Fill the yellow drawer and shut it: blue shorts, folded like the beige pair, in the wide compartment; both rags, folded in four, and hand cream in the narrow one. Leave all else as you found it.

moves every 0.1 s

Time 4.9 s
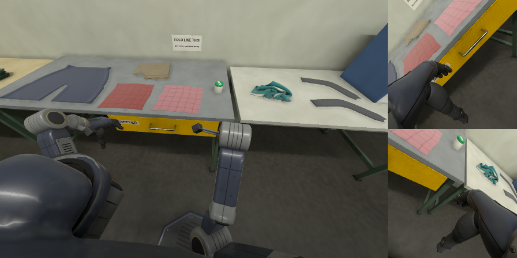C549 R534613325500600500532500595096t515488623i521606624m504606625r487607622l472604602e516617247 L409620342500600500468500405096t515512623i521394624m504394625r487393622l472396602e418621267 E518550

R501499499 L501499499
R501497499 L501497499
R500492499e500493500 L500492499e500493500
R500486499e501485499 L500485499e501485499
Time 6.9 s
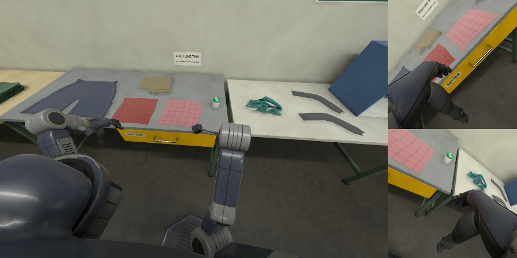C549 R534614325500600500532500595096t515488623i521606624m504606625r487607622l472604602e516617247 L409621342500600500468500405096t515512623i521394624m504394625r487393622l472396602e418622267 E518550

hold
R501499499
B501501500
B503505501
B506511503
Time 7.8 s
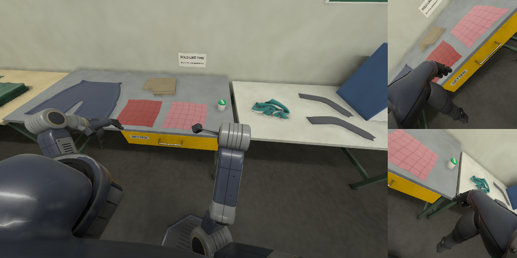C549 R534613325500600500532500595096t515488623i521606624m504606625r487607622l472604602e516617247 L409620342500600500468500405096t515512623i521394624m504394625r487393622l472396602e418621267 E518550

B521540509
B523545510
B525549511
B527553512
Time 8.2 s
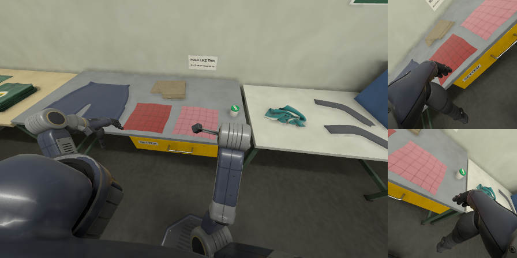C549 R534613325500600500532500595096t515488623i521606624m504606625r487607622l472604602e515617247 L409620342500600500468500405096t515512623i521394624m504394625r487393622l472396602e418621267 E518550

B529556513
B530559514
B531561514
B532562514
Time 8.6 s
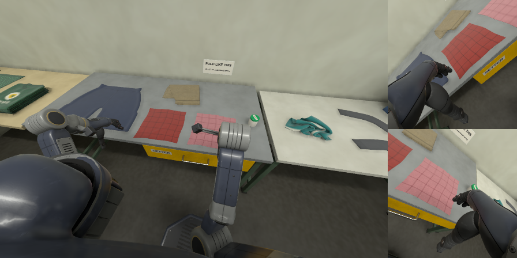C549 R534613325500600500532500595096t515488623i521606624m504606625r487607622l472604602e513617250 L409620342500600500468500405096t515512623i521394624m504394625r487393622l472396602e415621269 E518550

B532563514
B532564515
B532564515
B532562514
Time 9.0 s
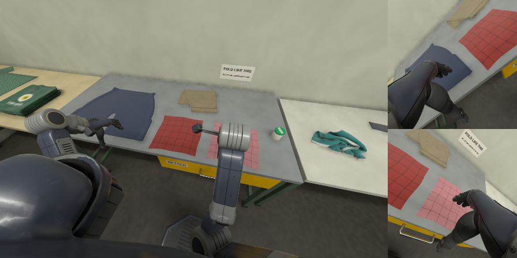C549 R534613325500600500532500595096t515488623i521606624m504606625r487607622l472604602e516617247 L409620342500600500468500405096t515512623i521394624m504394625r487393622l472396602e418621267 E518550

B532561514
B530559514
B529556513
B527552512
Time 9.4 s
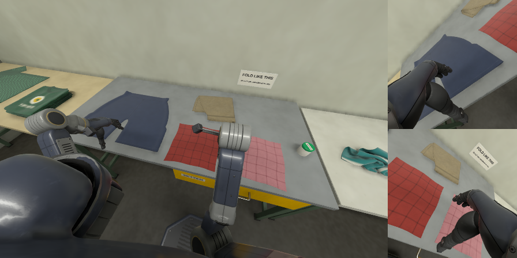C549 R534613324500600500532500595096t515488623i521606624m504606625r487607622l472604602e516617246 L409621341500600500468500405096t515512623i521394624m504394625r487393622l472396602e419621266 E518550

B525549511
B523545510
B521540509
B518534508
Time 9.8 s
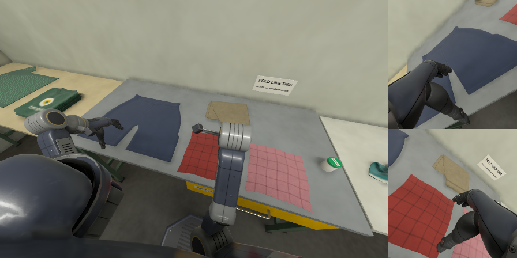C549 R534613324500600500532500595096t515488623i521606624m504606625r487607622l472604602e517617246 L409621341500600500468500405096t515512623i521394624m504394625r487393622l472396602e419621266 E518550

B515529507
B512523505
B509517504
B506511503
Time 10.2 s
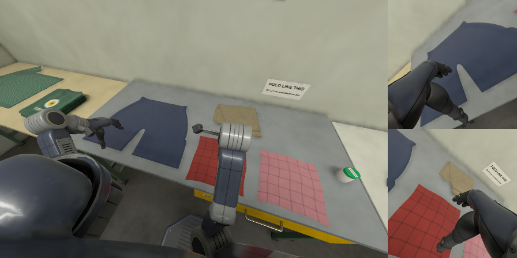C549 R535613324500600500532500595096t515488623i521606624m504606625r487607622l472604602e517617246 L410621341500600500468500405096t515512623i521394624m504394625r487393622l472396602e419621266 E518550

B503505501
hold
hold
hold
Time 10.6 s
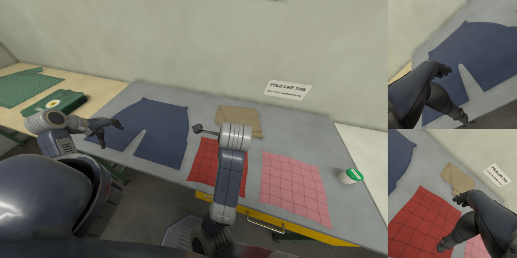C549 R534613324500600500532500595096t515488623i521606624m504606625r487607622l472604602e516617247 L409620341500600500468500405096t515512623i521394624m504394625r487393622l472396602e418621267 E518550

hold
hold
hold
hold
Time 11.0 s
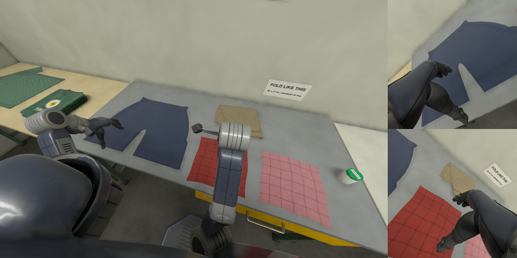C549 R534613325500600500532500595096t515488623i521606624m504606625r487607622l472604602e516617247 L409621342500600500468500405096t515512623i521394624m504394625r487393622l472396602e418621267 E518550

hold
E495500
E475500
E448500
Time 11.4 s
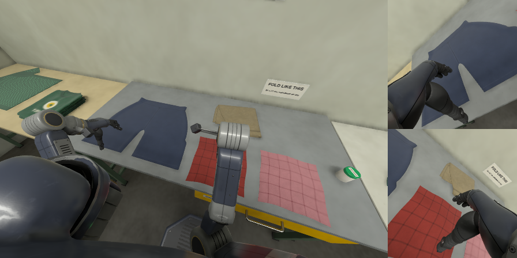C549 R533613325500600500531500595096t515488623i521606624m504606625r487607622l472604602e516617247 L408620341500600500469500405096t515512623i521394624m504394625r487393622l472396602e418621266 E518550

E430501
E434501
hold
hold
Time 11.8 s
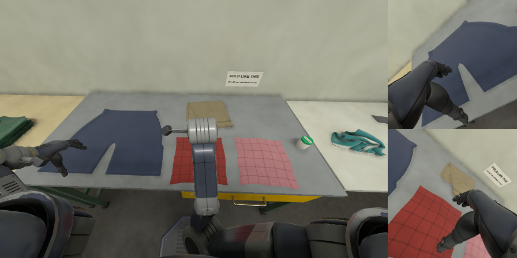C549 R507613329500600500505500600096t515488623i521606624m504606625r487607622l472604602e511617250 L382620312500600500495500400096t515512623i521394624m504394625r487393622l472396602e412621242 E503550

hold
hold
hold
hold
hold
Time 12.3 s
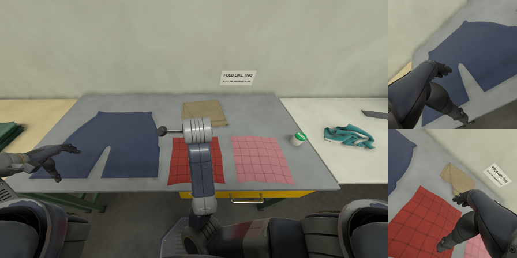C550 R503613329500600500501500600096t515488623i521606624m504606625r487607622l472604602e510617250 L379620306500600500499500400096t515512623i521394624m504394625r487393622l472396602e411621238 E500550

R503500501500498500500t500501500i500499500m500499500r500499500l500499500 L508499504500502500500t500499500i500501500m500501500r500501500l500501500
R505500503500496500500t500503501i500497501m500497500r500497500l500498501 L517499509500504500500t500497501i500503501m500503500r500503500l500502501
R508501506500494500500t500510503i500494502m500495500 L527500514500506500500t500490503i500506502m500505500r500503500
R510502508500492500500t500504501i500496501r500497500l500499501 L533501518500508500500t500496501i500504501r500504500l500501501
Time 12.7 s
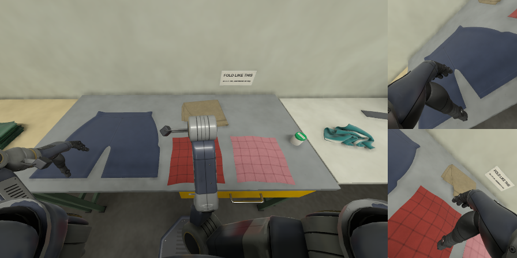C550 R505614332501600500494500600093t515494625i521601626m504602625r488604622l472603603e511617252 L387621311500600500492500400093t515506625i521398626m504398625r488396622l472397603e412622240 E500550

R511502509500491500500t500504501m500501500r500497500l500498501 L536501520500509500500t500496501i500503501m500499500r500503500l500502501
R511503509500491501500t500508502i500496501m500500501r500495500l500496502 L535501520501509500500t500493502i500504501m500500501r500504500l500504502
R511505509501491501500t500501500i500502499m500496500l500499501 L534502519501509500500t500499500i500499499m500504500r500503500l500501501
R512506509501491500500t500501499m500496500r500496500l500498501 L534503519500509500500t500499499m500504500r500505500l500502501
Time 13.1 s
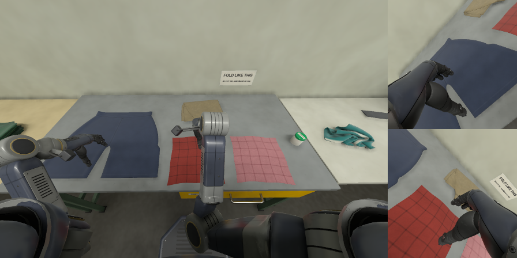C550 R509615336500600500482500598084t515499626i521595627m504601626r488599622l472600605e512617255 L400622319500600500480500402086t515501626i521403627m504399626r488400622l472400605e414623244 E500550

R511506509500491500500i500504498m500496499l500501500 L534504519500509500500t500502499i500500499m500504500r500503500l500499500e500500508
R511507510500491500500t500501499i500500498m500495500r500496500l500496502 L533504519500508500500t500500499i500502499m500505500r500504500l500504502
R511507510500491500500t500502500i500498498m500495500l500496502 L532504518500508500500t500497500i500503500r500503500l500504502
R512508510500491500500t500507501i500503499m500498500 L532505519501509500500i500504500m500504500r500505500
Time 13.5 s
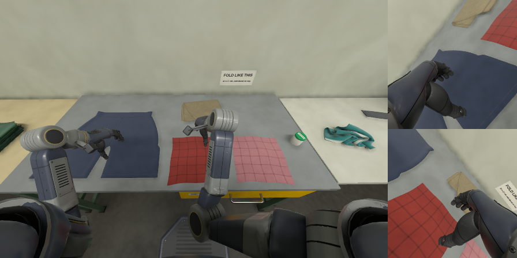C550 R514619340501600500468501595081t515499625i521594626m504595625r488595622l472597606e514617260 L415624328500600499468499405082t515502625i521404625m504405626r488405622l472403606e414623249 E500550

R512509510500491501500t501522500i500496501m500494500r500498500l501497501 L532506518501509500500t500497500i500505500m500504500r500503500l501502501
R512510511501491501500t500503499i500497499m500495500r500495500 L531506518500509500500t500497500m500505500r500504500l501502501
R512511511501491500500t500498499i500493499m500495500l500498501 L531506518500509500500i500504500m500504500l500503501
R512511511500491500500t500502499i500499499m500495499r500495500l500495502 L531507518501509499500t500497500i500504500m500505500r500504500l500504502
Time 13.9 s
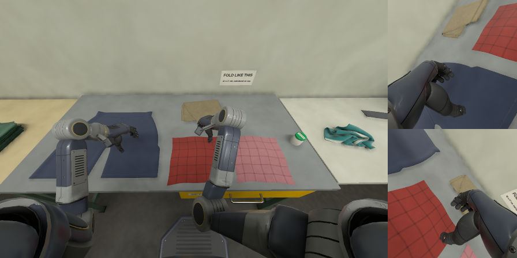C550 R519624346500600500454500589068t515507624i521590626m504589625r488590622l472594608e517618265 L430627337500600499453499412072t515498625i521410626m504410626r488410621l472407608e414622255 E500550

R512511510500491500500t500499500i500499500m500497500 L530508518501508499500i500504500r500503500
R511511511500491500500t500503500i500498500m500499500r500495500l500494501 L529508518501508500500t500497500i500504500m500505500r500505500l500506501
R512512511500491500500t500512499i500491500m500496500 L529508518501509500500i500503500e497494516
R512513511500492501500t500503500i500496500m500495500r500495500l500496500 L529508517500509500500t500497500i500505500m500504500r500505500l500505500
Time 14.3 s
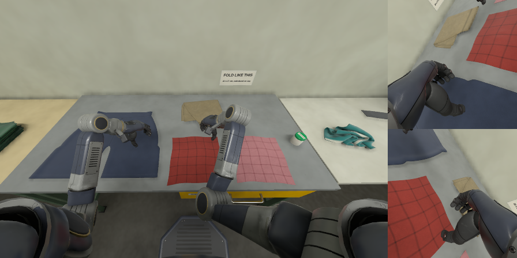C550 R524629351500600499442501581054t515516624i521584626m504585625r488585622l472586609e520617270 L442631345500600500442500419064t515495625i521415626m504416626r488415621l472414609e414621261 E500550

R512513511501492501500i500496500r500497500e504496512 L529508517500508500500r500503500
R512512512501491500500t500502500i500498500m500499500r500496500l500496500 L529509517501508500500t500494500i500505500m500504500r500504500l500504500
R512512512500491500500t500512499i500494500m500498500 L528509517501509500500t500496500i500502500m500502500
R513514511500491500500t500502500m500496500r500496500l500496500 L528510517501509500500t500486499i500508499m500505499r500504500l500504500
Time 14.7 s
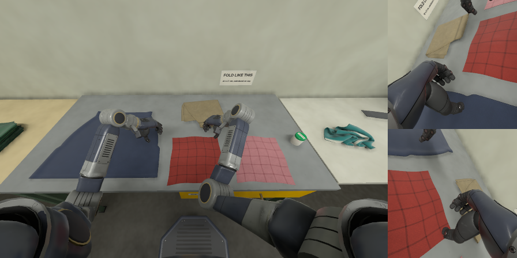C550 R528635356500600499432500573045t515521624i521580626m504581625r488580622l472582609e522616276 L454635353500600500432500427055t515489625i521420625m504419626r488419622l472418609e415618269 E500550

R512514512501491500500t499500500i500499500m500499500l500498500 L527511517501509500500t500497500i500503500m500503500l500502500
R512515512501492500500t500504500i500497500m500497500r500496500l500497500 L527513517500508500500t500496500i500503500m500504500r500504500l500503500
R512517512500492500500t500499500m500497500 L526516517500508500500t500496499i500502500m500502500
R513520513500492500500t500503500m500498500r500497500l500497500 L525519516501508500500t500488498i500506499m500503499r500503500l500503500
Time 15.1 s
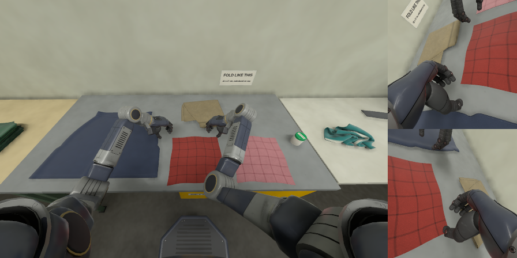C550 R533641361500600500424500565041t515522624i521577626m504578625r488577622l472579609e527615281 L464641360500600499424499435044t515483625i521424625m504423625r488423622l472421609e418615278 E500550

R513522514500492500500t501511498i500492499m500496500 L524521516501508499500t500499500i500501500m500501500
R513523513501492500500t500501500i500496500m500496500r500497500l500497500 L524523515501508499500t500493499i500504500m500503500r500503500l500503500
R512521512501492500500t500499500i500499500m500499500 L522523514501508500500t500502501i500500501
R510519511501493500500t500502500i500497500m500499500r500498500l500498500 L519520512501507500500t500497500i500501500m500501500r500502500l500502500
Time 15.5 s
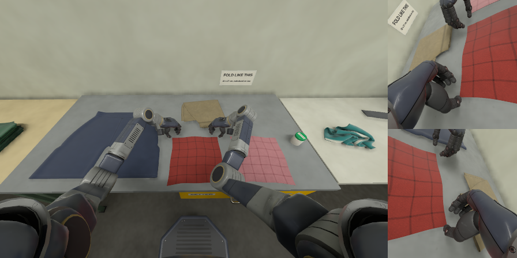C550 R539652368500600500416500554035t515524624i521573625m504575625r488573622l472575609e533613287 L475652368500600500416500446034t515477624i521428625m504427625r488427622l472424609e423613285 E500550

R508515508500495500500t500498500i500499500m500498500 L515515509501505500500t500492499i500505499m500502500
R506510505500497500500 L510511506500503500500t500501500i501500500
R503505502 L505505503i500499500
hold
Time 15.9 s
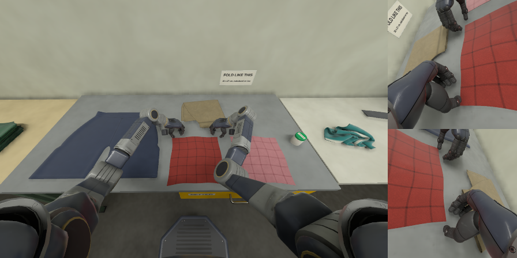C550 R540657370500600499413500550034t515523624i521571625m504572625r488573622l472575609e536611290 L479657370500600499414500450033t515476624i521429625m504428625r488427622l472425609e426612289 E500550

R500499499501500500500 L500499499501500500500
hold
R500499498 L500499498
R497500496 L500499494
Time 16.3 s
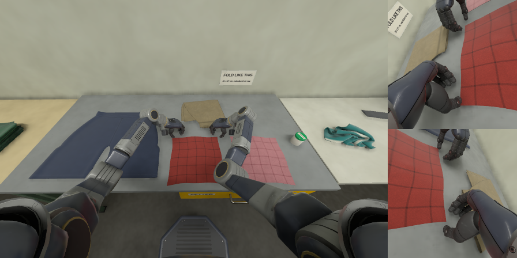C550 R540657370500600500413500550034t515522624i521571625m504572625r488573622l472575609e536612290 L479656370500600500414500450034t515478624i521428625m504428625r488427622l472425609e426612289 E500550

R493500493 L499500491
R491500491 L499500489e495503494
R490500490 L499500488
R490500491e493502494 L499500488
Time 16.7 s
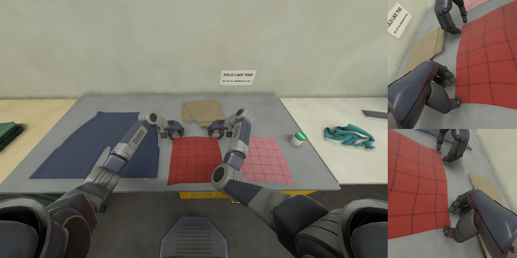C550 R536657367500600500413500550034t515522624i521571625m504572625r488573622l472575609e534614287 L478657366500600500414500449034t515478624i521428625m504428625r488427622l472425609e425614285 E500550

R492500492500499501500e493501495 L500500489500501500500
R495500494 L500500494
R499499497500500500500
R500499499
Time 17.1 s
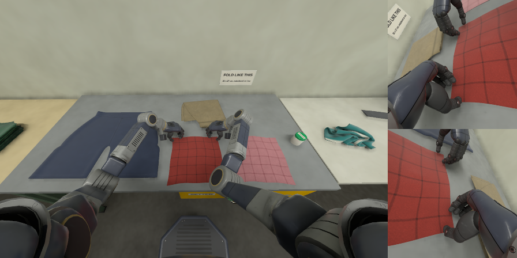C550 R535657365500600500413500550034t515522624i521571625m504572625r488573622l472575609e532614285 L478657364500600500413500450034t515478624i521428625m504428625r488427622l472425609e424615283 E500550

L500499499
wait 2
L500499498
R500499498
hold
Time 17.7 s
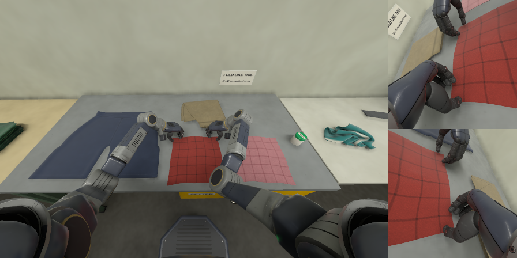C550 R534657365500600500413500550034t515522624i521571625m504572625r488573622l472575609e532614285 L478657364500600500413500450034t515478624i521428625m504428625r488427622l472425609e424615283 E500550

hold
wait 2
R500501499 L501500499
R500502499 L501501498
R501503499 L500501498
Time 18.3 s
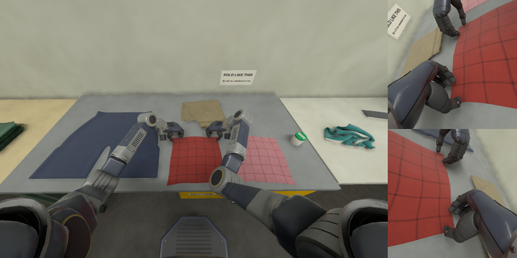C550 R534657365500600500413500550034t515522624i521571625m504572625r488573622l472575609e532615285 L478657364500600500413500450034t515478624i521428625m504428625r488427622l472425609e424615283 E500550

R501503499 L500500499
R500503499 L500500499
R500503499
R501504499t500499501i501501500 L500501499
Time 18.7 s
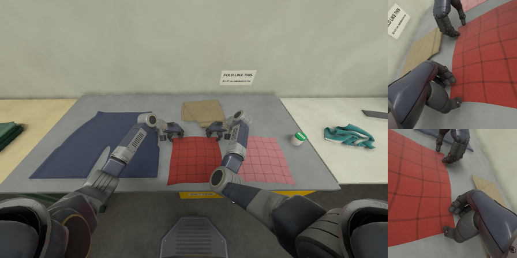C550 R534658366500600500413499550034t515522624i521571625m504572625r488573622l472575609e532615285 L478657364500600500413500450034t515478624i521428625m504428625r488427622l472425609e424616283 E500550

Ri501502500
L501501500
hold
hold
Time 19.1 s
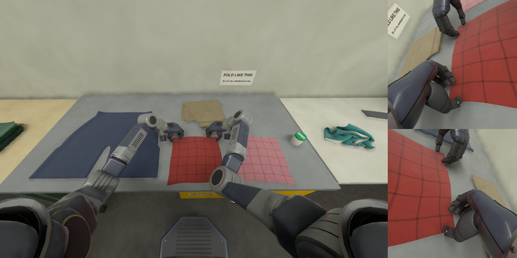C550 R534658366500600500413500550035t516522624i521572625m504572625r488573622l472575609e533615285 L478658364500600500413500450034t515478624i521428625m504428625r488427622l472425609e424616283 E500550

hold
L501500499
Rt499499500 L501501499
R500503498
Rt499498500i499501500 L500501500
Ri499501501
R501503499 L500502499
Rt500501500r500495500l500495500 L501502499r500506500l500506500
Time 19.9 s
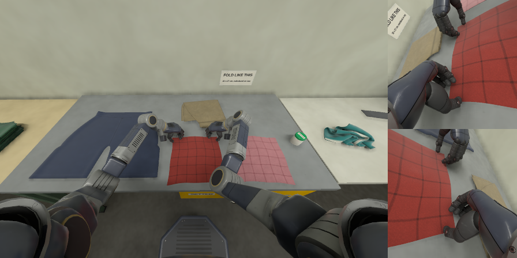C550 R534658366500600500413500550035t515522624i521572626m504572625r488573622l472575609e532615285 L478658364500600500413500450034t515478624i521429625m504429625r488427622l472425609e424616283 E500550

R500503499t501514497i500494498m500497499r500494500l500494500 L502502499500500500500t501487498i500505500m500503500
R499503499t503527492i500486496m500493498 Lt502474492i500512497m500506498
R498503499t504537485i500480494m500489497 L503501499t504463485i500519494m500510497
Rt503527488i500483495m500490498r500498500l500498500 L503501499t503472487i500519494m500510497r500503500l501503500
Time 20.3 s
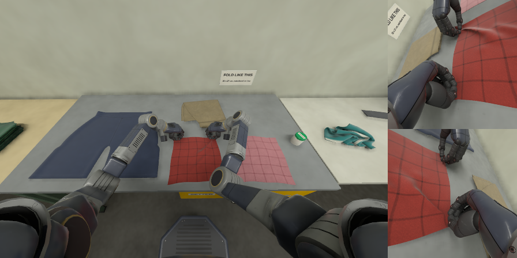C550 R533659366500600500413499550001t517547617i521560622m504565623r488567622l472569609e532615285 L479659364500600500413500450001t517453617i521440622m504435623r488433622l472431609e425616283 E500550

R499501498t502515494i499488497m500492499r500496500l500495500 L503500499t502485494m500509498r500505500l501505500
R498501498i499489497m500493499r500494500l500494500 Lt498520510i500494504m500497503r500503500l500503500
R498502498t502513494i499487496m500493498r500494500l501494500 L503500499t498517509i500496503m500498504r500505500l500505500
R498503498t503514493i500486495m500493498r500494500l501495500 L503500499t498512507i500498502m500500503r500505500l500505500
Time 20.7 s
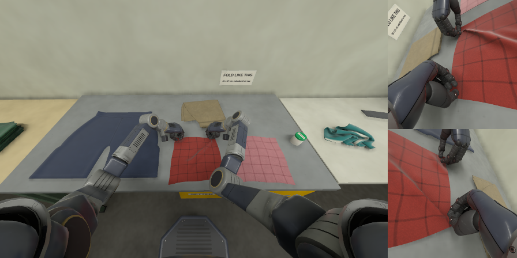C550 R533659366500600501413499550000t516552616i520557623m504559623r488561622l472563609e532615285 L480658364500600501413501450006t516460622i521440624m504438624r488438622l472436609e425616284 E500550

R498503499t503515492i500485494m500493498l500496500 L503501499t499501502i500501501m500503501l500505500
R498503499i500485494r500497500l500497500 L502502499t500497501i500502501m500504501r500505500l500505500
Rt503516491i499484494m501493498r500498500l500498500 L501503499t500496500i500503500m500505500r500505500l500505500
Rm501493498r500498500l500498500 Lt500495500i500504500m500505500r500505500l500505500
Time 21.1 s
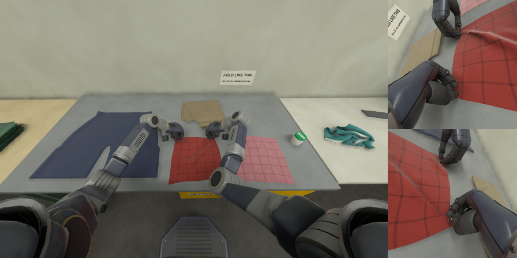C550 R532659366500600501413499550000t516552617i522556624m504557623r488556622l472558609e532615285 L481658364500600501413501450002t515460625i521443625m504444625r488445622l472443609e425616284 E500550

R500504498t503517491m501493498r500498500l500498500 Lt500494500i500504500m500505500r500505500l500505500
Rt503518490i498484493m500492497r500498500l500498500 Lt500494500i500504500m500505500r500505500l500505500
Ri498483493l500498500 Lt500494499i500505500m500505500r500505500l500505500
R500504498t503519490m500491497r500498500 Li500505500m500505500r500504500
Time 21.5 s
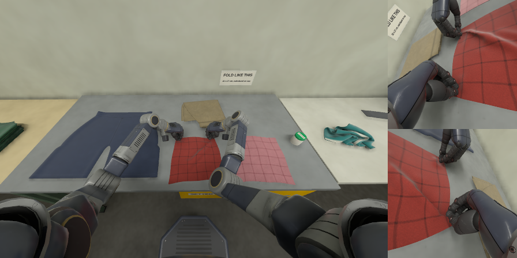C549 R532659366499600501413499550000t517552618i524555624m504557624r488554622l472556609e532615285 L481658364500600501413501450000t514457625i521446626m504449626r488450622l472449609e425616284 E500550

Rt503519489l500499500 L500503499i500505499m500505500
Rt503520489i495484493m501490496r500498500l500499500 Lt501495498m500500499
Rt503520488l500498500 Lt503479492i499508496m500502497
Rt503521488i495483493 Lt505465484i498515492m500506495
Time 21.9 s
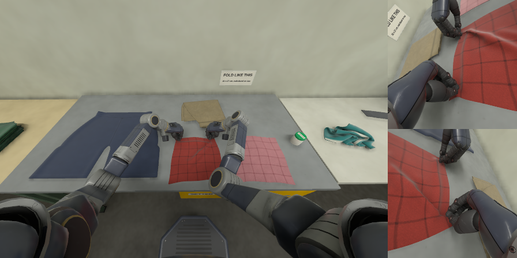C549 R532658366499600501413499550000t517552619i524555624m504556625r488552622l472554609e532615285 L481658364500600501413501450000t514454624i522449625m504450625r488453622l472451609e425616284 E500550

R501504499i496482492m501490495r500499500 Lt506459478i498519490m501510495
Lt506463479
Rt503522487m501489495r500499500l500499500 Lm501511494
Ri496481491 Li498521490
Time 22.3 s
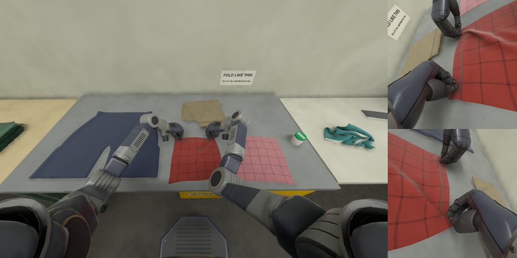C549 R532658366499600501413499550000t516552619i523555625m504557625r488551622l472553609e532615285 L481658364500600501413501450000t512448623i521448625m502450625r488453622l472451609e425616284 E500550

hold
Rr500499500 Lt508467480i498521490
hold
Lt508467480
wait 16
Lm503510495
hold
hold
Lt507471482m503510495
hold
hold
hold
Lm503510495
hold
hold
hold
